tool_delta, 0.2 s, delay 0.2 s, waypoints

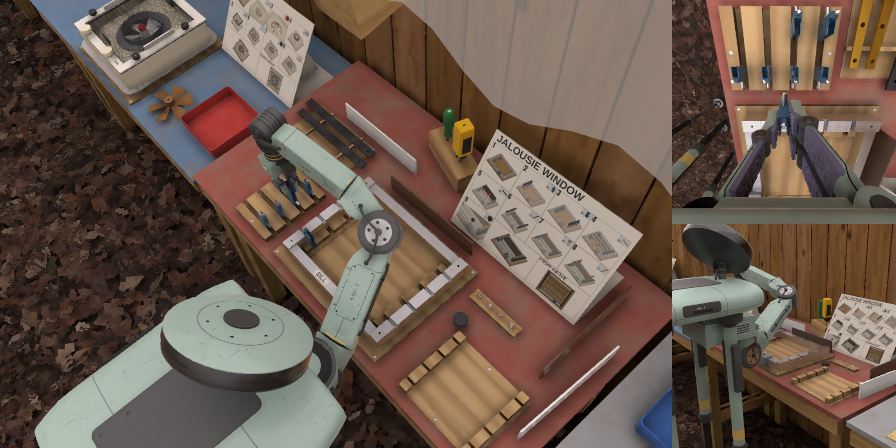R -296 1350 966, 0 100 1, 77 -1 64, 11. Base. Camera 1520, -11 85 52, 99 12 0

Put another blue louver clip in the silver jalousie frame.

R411525525501500499489 B500501500
